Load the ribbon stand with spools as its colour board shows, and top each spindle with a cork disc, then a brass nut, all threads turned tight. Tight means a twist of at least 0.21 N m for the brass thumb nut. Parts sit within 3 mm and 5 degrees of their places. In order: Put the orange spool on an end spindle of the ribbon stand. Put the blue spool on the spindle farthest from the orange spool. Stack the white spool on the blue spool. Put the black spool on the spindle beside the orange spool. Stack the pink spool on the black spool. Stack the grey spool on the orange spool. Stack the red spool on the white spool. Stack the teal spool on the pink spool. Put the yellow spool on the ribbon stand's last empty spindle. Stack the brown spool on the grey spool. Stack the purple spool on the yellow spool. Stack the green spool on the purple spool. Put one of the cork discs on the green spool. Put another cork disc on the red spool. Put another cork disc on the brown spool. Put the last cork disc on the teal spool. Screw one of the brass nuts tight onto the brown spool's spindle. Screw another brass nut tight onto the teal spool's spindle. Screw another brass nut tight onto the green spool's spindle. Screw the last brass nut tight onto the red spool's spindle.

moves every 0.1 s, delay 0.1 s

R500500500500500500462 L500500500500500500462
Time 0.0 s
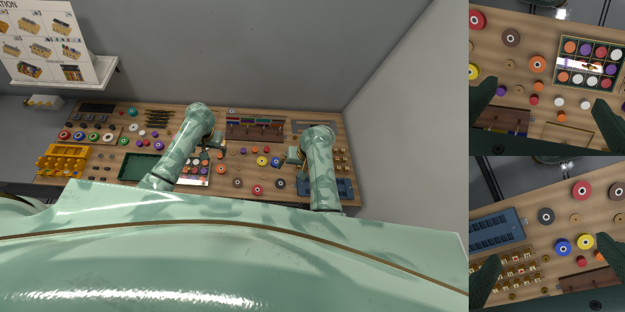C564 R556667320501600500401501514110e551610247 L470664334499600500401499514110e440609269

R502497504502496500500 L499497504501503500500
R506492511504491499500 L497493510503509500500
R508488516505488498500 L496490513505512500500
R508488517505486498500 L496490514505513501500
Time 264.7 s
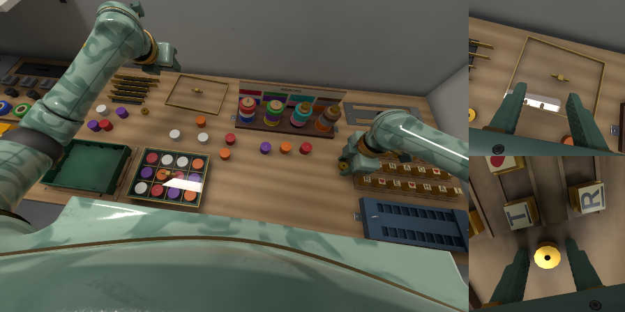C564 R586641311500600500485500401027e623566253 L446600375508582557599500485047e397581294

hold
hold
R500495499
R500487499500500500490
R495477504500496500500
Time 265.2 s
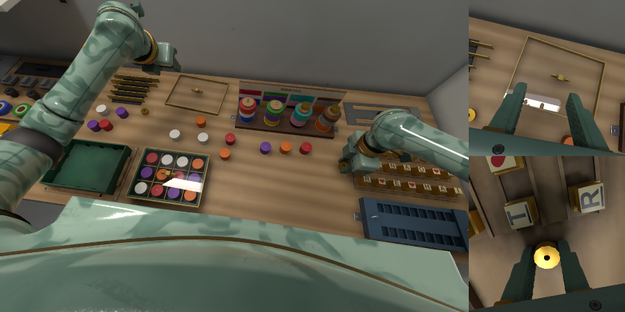C564 R586641311500600500485500401027e624565253 L446600375508582557599500485047e397581294

R487469510500488500500
R479469517500477500500
R472475524500465500500
R470481526500458500500
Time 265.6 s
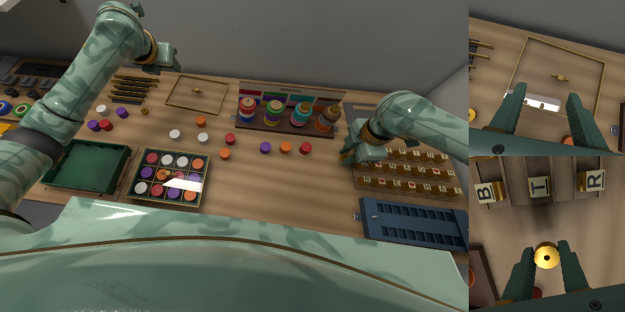C564 R580628317500600500511500401027e621563261 L446600375508582557599500485047e397581294

R471484524500456500500
R473485522501456500500
R475486520501456501500
R476486520501455501500
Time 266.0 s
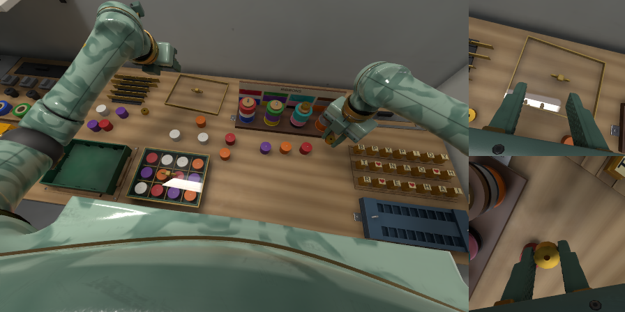C564 R568622326500600500564500423027e615564271 L446600375508582557599500486047e397581294

R476487520501456500500
R477488519501456500500
R477487519501455501500
R476486519500455501500e475503519
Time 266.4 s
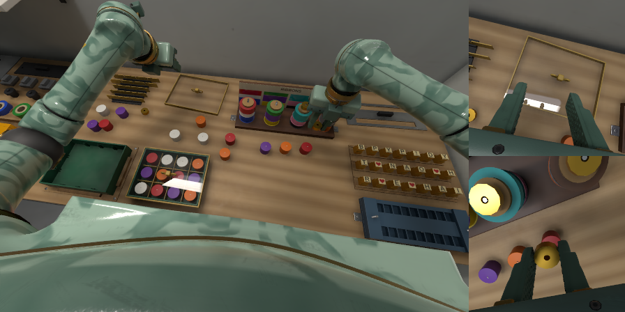C564 R558616335500600500598500480027e606564281 L446600375508582557599500486047e397581294

R476486520501456500500
R475486520501456500500
R473485522501455500500
R471484524501456501500
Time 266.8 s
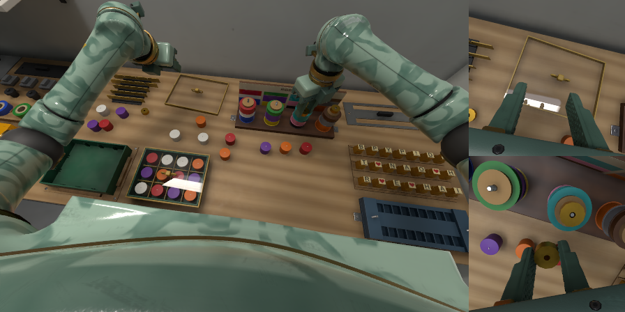C564 R547610344500600500589500545027e594564290 L446600375508582557599500486047e397581294

R470483525501458501500
R472485522501465500500
R479488517501477500500
R488492510501488500500
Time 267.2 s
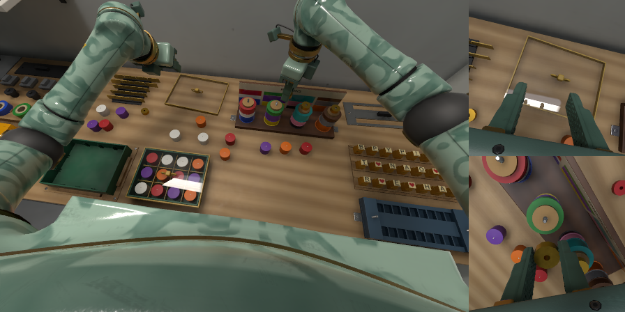C564 R535604354500600499547501588027e579561298 L446600375508582557599500486047e397581294

R495496504
R499499500500499500500
hold
hold
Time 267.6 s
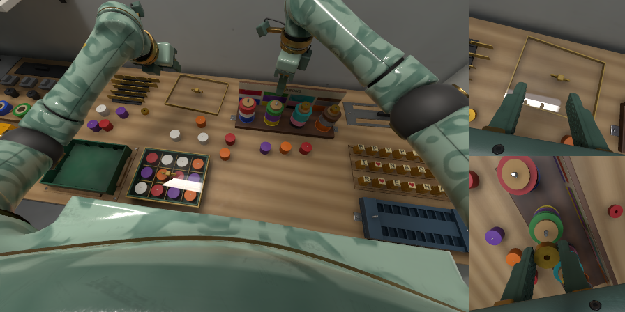C564 R532602357500600500537500593027e574560300 L446600375508582557599500485047e397581294

R500510499
R500519499
R500520499501501500500
R499516499
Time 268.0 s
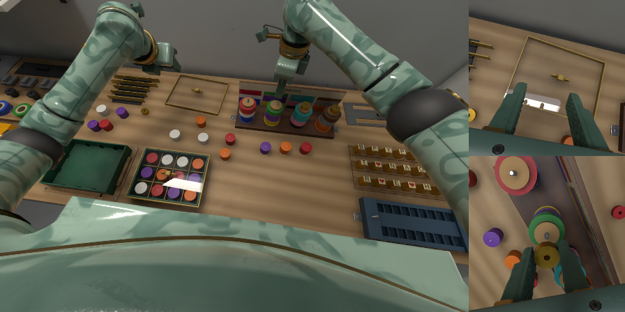C564 R532607357500600500537500593027e573564299 L446600375508582557599500485047e397581294

R500513499
R500511499
R500510499
R500510500
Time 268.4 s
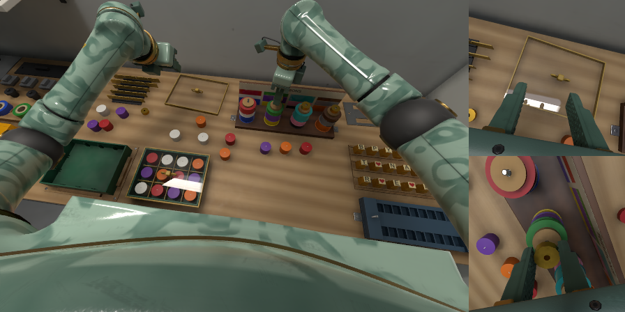C564 R531613357500600500537500593027e573566298 L446600375508582557599500485047e397581294

R500509499
R500506499500504500500
R500502500500525500500
R500501500499547500500
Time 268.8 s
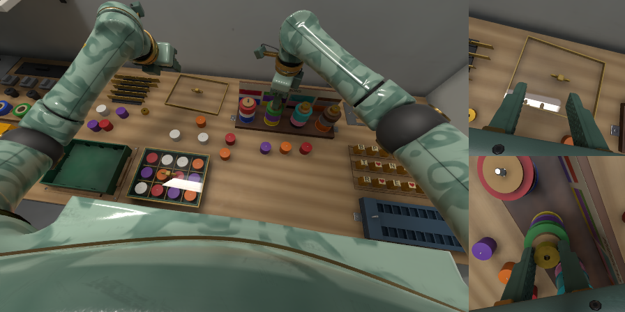C564 R532616357500600500539500592027e572568297 L446600375508582557599500485047e397581294

R500501500499557500500
R500501500499560500500
R501501500500560500500
R501501500500559500500
